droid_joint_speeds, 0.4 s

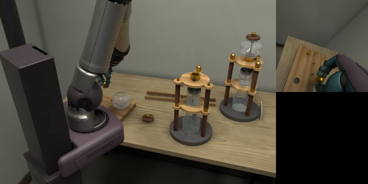R joints 35 21 65 133 37 24 -97, 293 227 225, 1 1 -100, -1 100 1, 14, tips 15 31 124, 24 60 125, 6 60 125, -10 42 56, -22 42 51. Torso joints 672. Base. Camera -327 -701 848, 56 64 -52, 74 -68 -3

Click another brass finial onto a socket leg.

[0.85, -0.35, 0.07, -0.22, 0.04, 0.75, -0.23, 1.00, 0.000, 0.000, 0.000, 0.000, 0.000, 0.000, 0.000, 0.000, 0.000, 0.000, 0.000, 0.000, 0.000, 0.000, 0.000, 0.000, 0.000, 0.000, 0.000]
